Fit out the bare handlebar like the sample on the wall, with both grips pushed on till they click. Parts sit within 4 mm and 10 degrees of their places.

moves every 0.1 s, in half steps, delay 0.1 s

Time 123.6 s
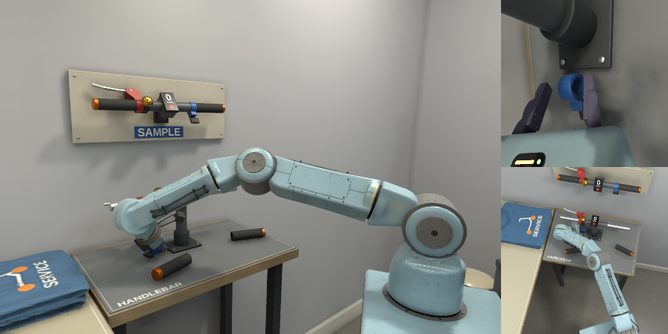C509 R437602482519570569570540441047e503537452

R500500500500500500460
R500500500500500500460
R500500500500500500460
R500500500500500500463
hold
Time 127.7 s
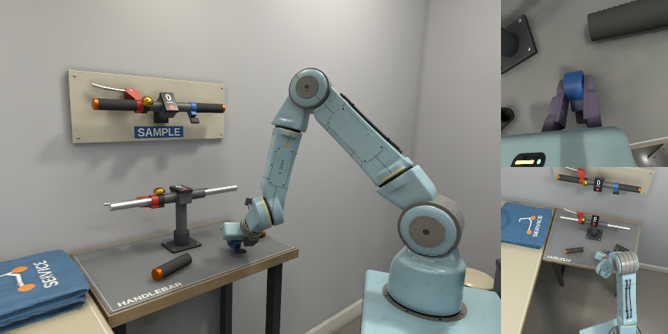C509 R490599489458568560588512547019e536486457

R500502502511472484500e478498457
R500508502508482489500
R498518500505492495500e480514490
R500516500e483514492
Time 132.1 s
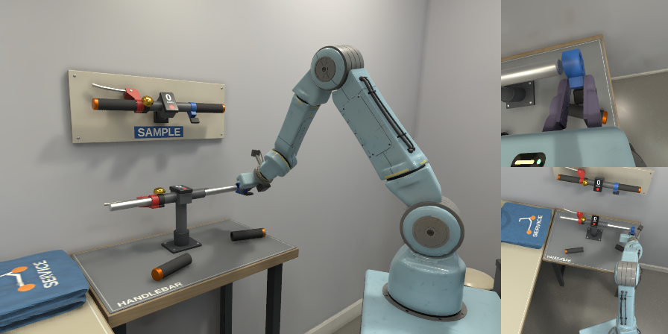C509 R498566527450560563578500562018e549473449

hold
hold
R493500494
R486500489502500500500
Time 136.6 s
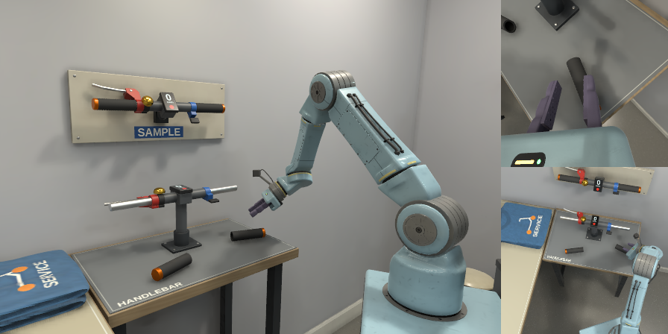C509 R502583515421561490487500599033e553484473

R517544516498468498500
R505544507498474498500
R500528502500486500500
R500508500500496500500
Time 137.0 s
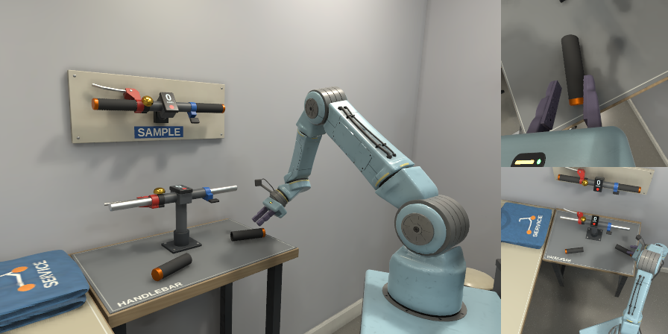C509 R505592518427562472466501594033e552494483

hold
hold
R500500500500500500517
hold
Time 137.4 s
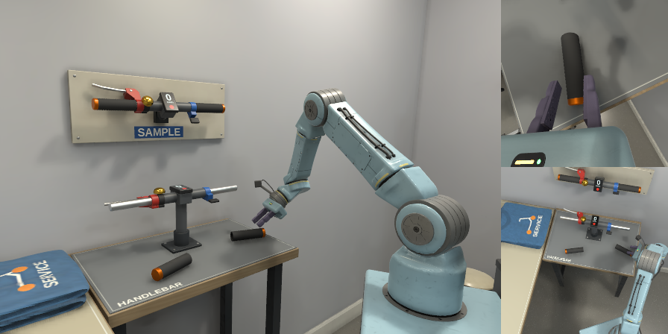C509 R505593518427562472465501594033e552495484

hold
hold
R498502500
R490518498
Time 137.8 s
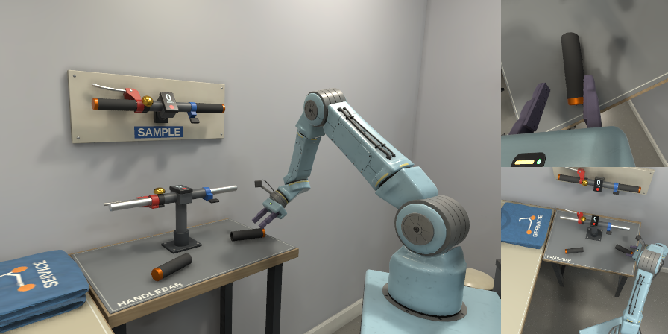C509 R505593518427562472465501594050e552495484

R483534494
R481538494
R485530495
R491524492
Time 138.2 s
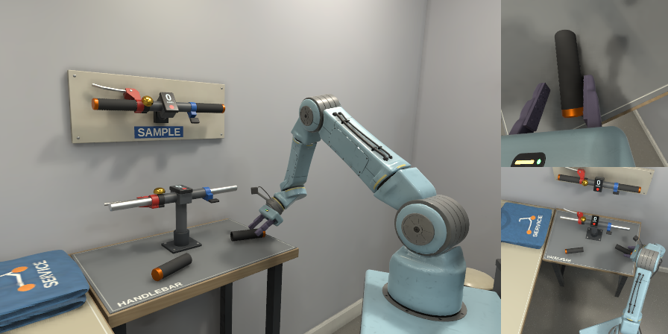C509 R502599517427562472465501594050e549499486

R494518491
R497510493
hold
hold
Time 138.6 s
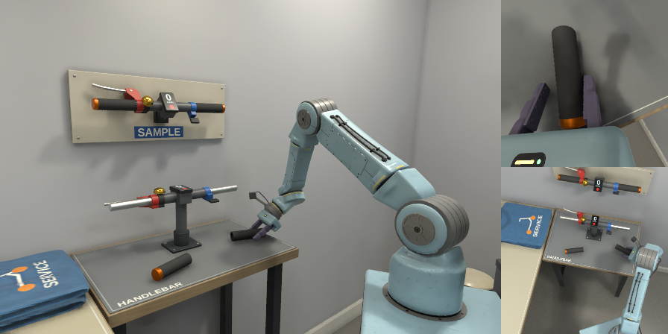C509 R500602515427562472465501594050e547502486

hold
R500500500500500500460
R500500500500500500460
R500500500500500500460
R500500500500500500464
hold
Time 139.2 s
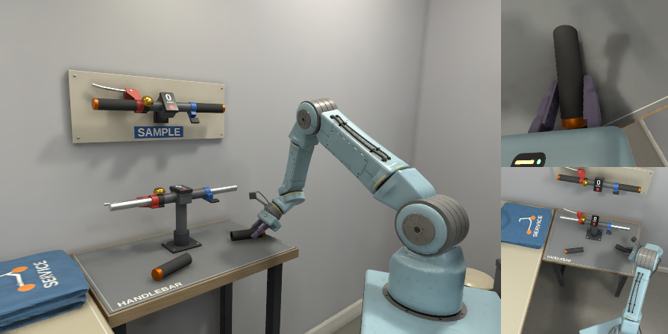C509 R500602515427562472465501594031e547502486

hold
hold
hold
R500486508504498501500
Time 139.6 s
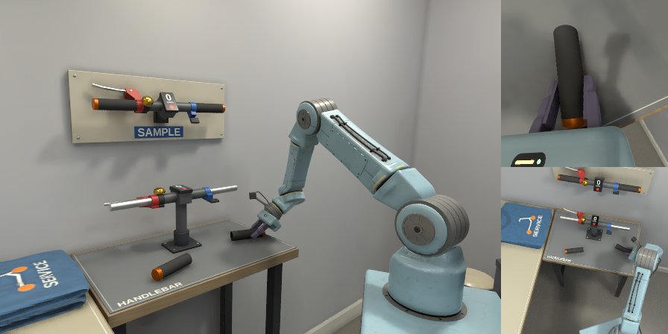C509 R500602515427562472465501594030e547502486

R502460521508492502500
R507438538512484502500
R510430559516478503500
R515430568515476505500
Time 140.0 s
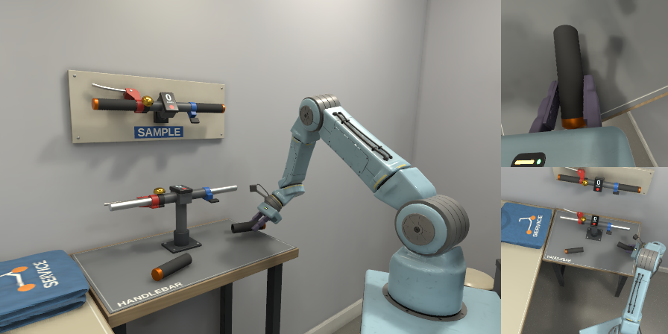C509 R501595520428563471459495591030e549498485

R516428571513476507500
R512424564511478508500
R504420560510482510500
R493428545510486510500
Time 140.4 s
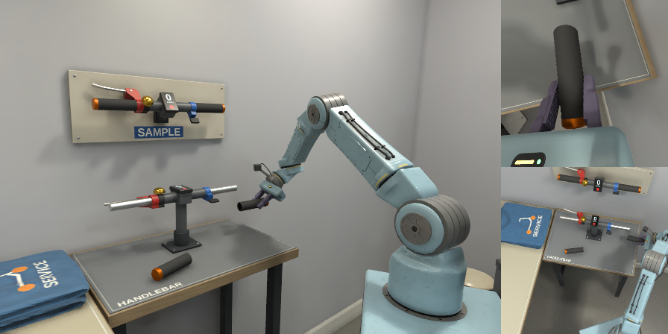C509 R504578535431563464444484581030e556498489

R479442524508490510500
R476462507504494509500
R487484502
hold
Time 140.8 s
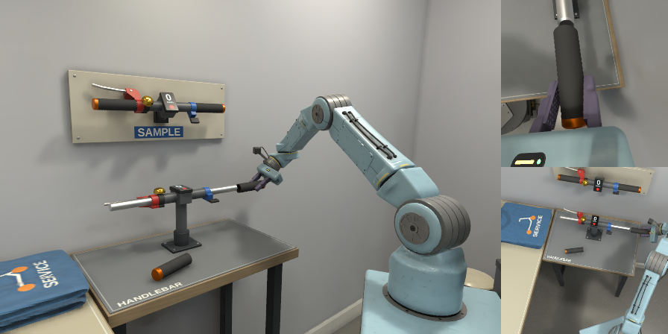C509 R501565541430560462439476575030e558498491

hold
hold
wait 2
R496500497
R493502493
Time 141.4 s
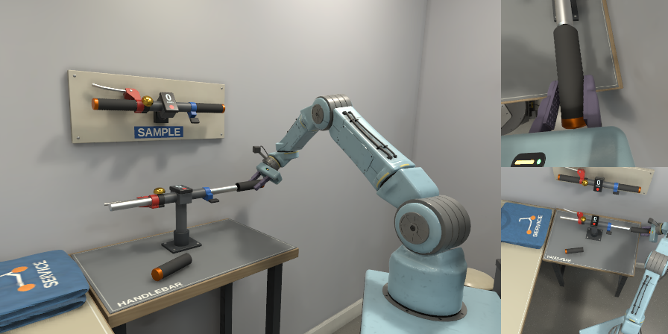C509 R500565542429560462439475575030e558498491

R491502492
R491500494
R491498494
R491498492
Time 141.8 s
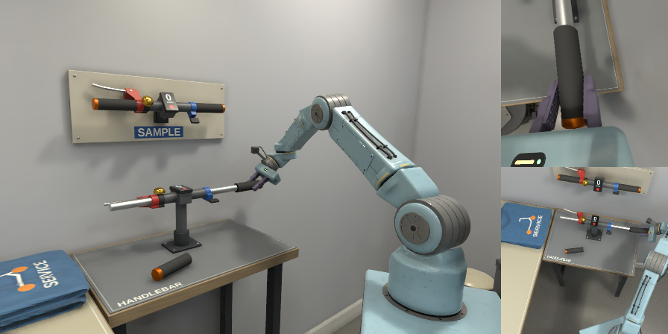C509 R499565540429560462439475575030e557498490

R491500492
R493500494
hold
hold
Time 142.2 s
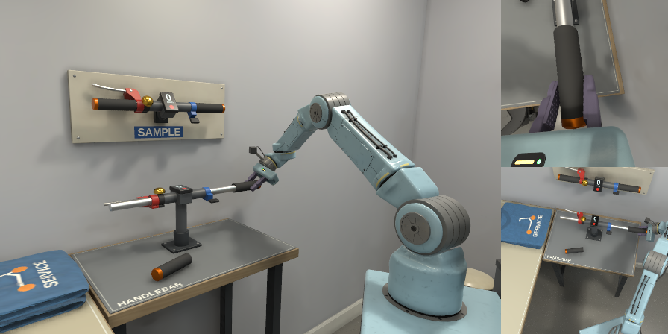C509 R497565539429560462439475575030e556498489

R481500484
R462500468
R446500456
R444500454
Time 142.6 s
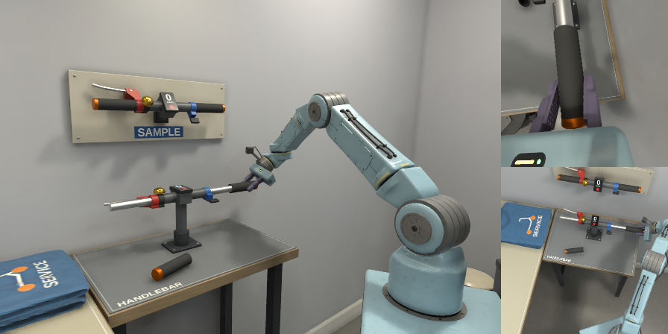C509 R493565535429560462439475575030e554496487

R444500454
R448500457
R458500467
R468500475
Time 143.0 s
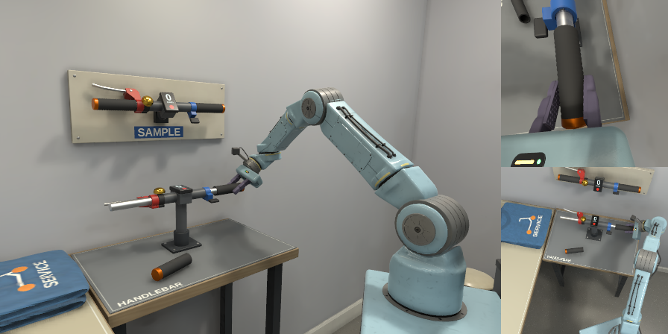C509 R481565526429560462439475575030e548494481

R474500478
R472500478
R470500476
hold
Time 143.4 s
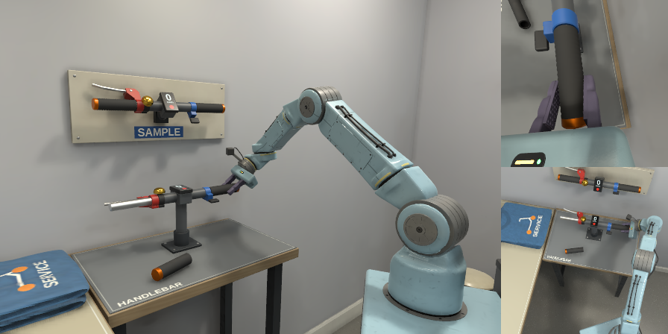C509 R478565523430560463439475575030e546494479

hold
R486500489
R498500498500500500500
R502500502
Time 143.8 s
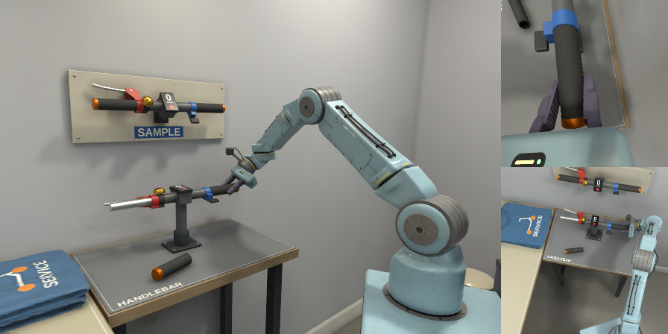C509 R477565523430560463439475575030e546494479

R505500503
hold
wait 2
R502500500500500500500 B500500500
hold
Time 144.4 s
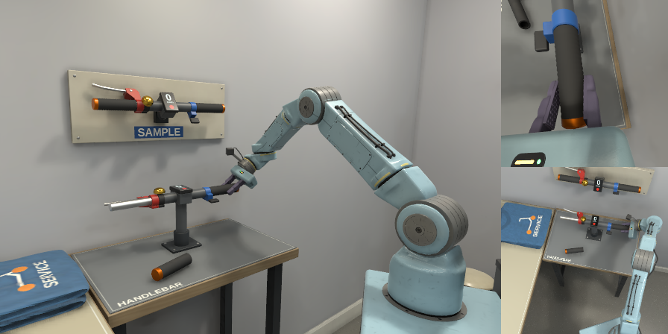C509 R477565523430560463439475575030e547494479

hold
hold
R500500500
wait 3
R500500500500500500514
hold
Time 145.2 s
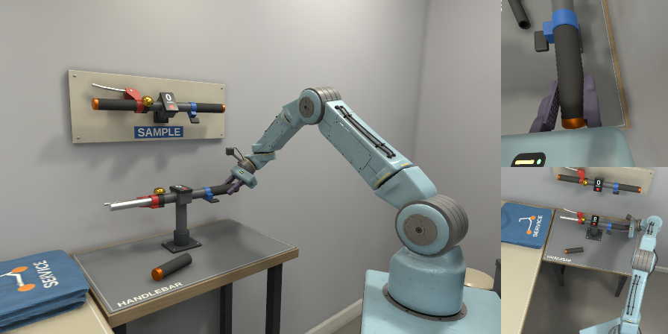C509 R477565523430560463439475575030e546494479

hold
hold
R502498500
R505494505
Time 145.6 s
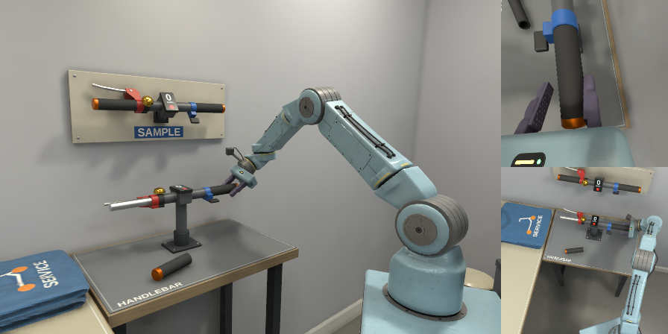C509 R477565523430560463439475575045e546494479

R511486508
R522474513
R531464508500500498500
R524462480500496492500
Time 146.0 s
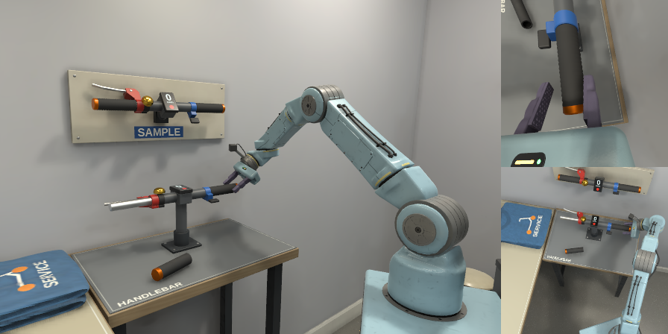C509 R481561525430561463439476575045e548493479

R509470447499494485500
R487488422500492482500
R475504411500492482500
R466518407502490480500
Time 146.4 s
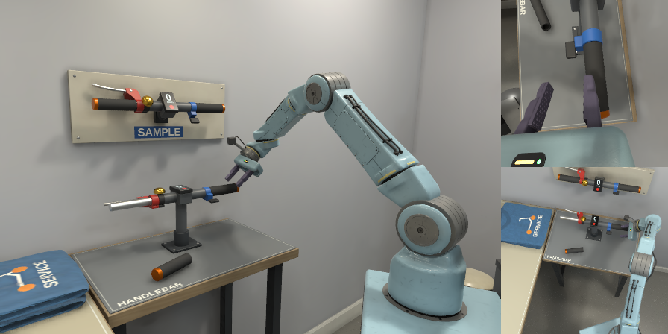C509 R481556513438568459433483572045e549486471

R463524411504488480500
R459530412506488481500
R458534416508490481500
R457538420510490480500
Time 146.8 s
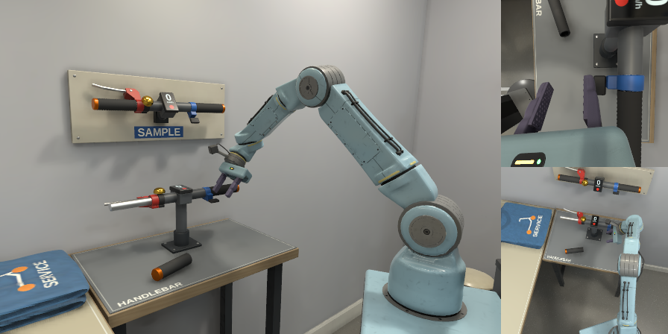C509 R473562493453577457426491566045e542483460

R454542423510490480500
R452546425512490482500
R451548429514490482500
R450550433515492485500
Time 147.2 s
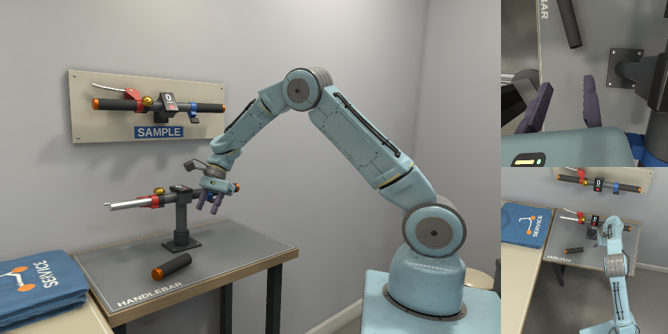C509 R463572476468586462420496560045e532485449

R450554435515494485500
R452558437513496486500
R455560442513496488500
R463558454510498490500
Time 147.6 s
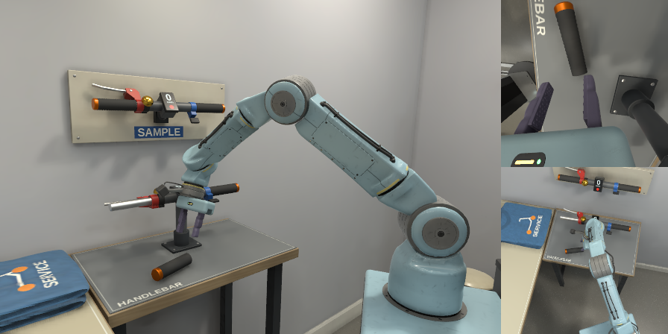C509 R452584462479593470417499556045e521493438

R472552466507498493500
R487530485
R499508496
R502498498500500500500
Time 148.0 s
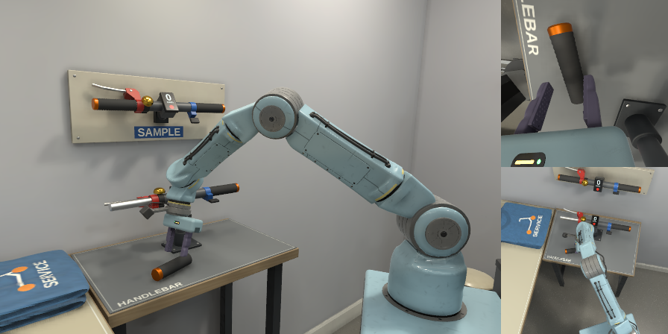C509 R447593456484595474416500554045e514500432

R500498500
hold
R498504500500500500505
R495522493
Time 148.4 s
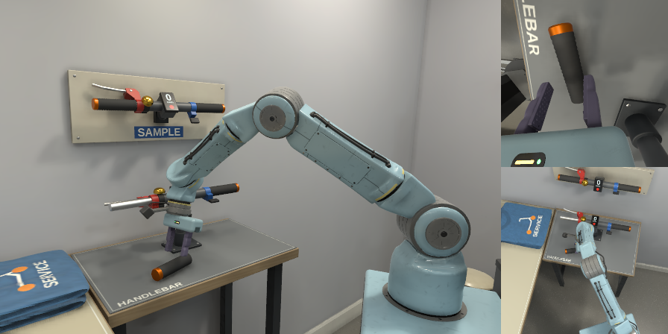C509 R447593456484595474416500554045e514500432

R494538489
R494540491
R495532493
R498524491
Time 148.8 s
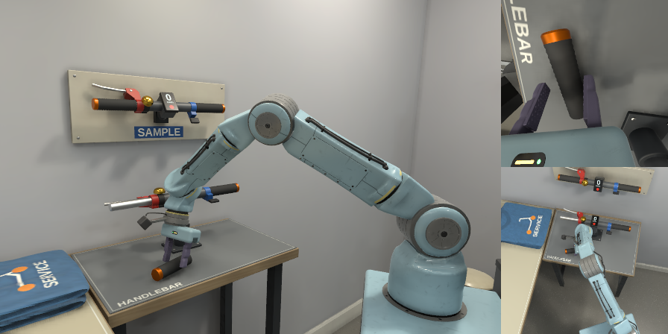C509 R446600454484595474416500554050e511504432

R502518490
R503508495
hold
R500500500
